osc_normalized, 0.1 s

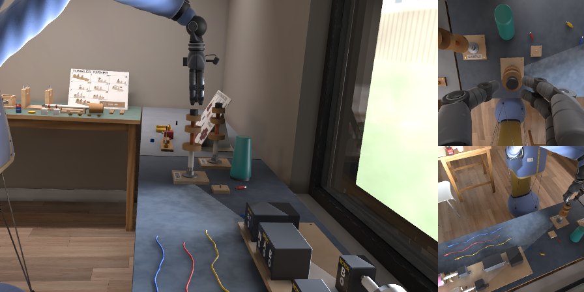R 878 -57 319, 7 2 -100, -9 -100 -2, 42, tips 0 -34 176, 15 30 177, -15 30 177. Base. Camera 682 -1749 529, 17 96 -22, 99 -16 7

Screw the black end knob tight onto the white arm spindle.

[-0.016, -0.007, -0.005, -0.016, 0.018, 0.206, 0.35, 0.000, 0.000, 0.000, 0.000, 0.000, 0.000, 0.000, 0.000, 0.000, 0.000, 0.000, 0.000]
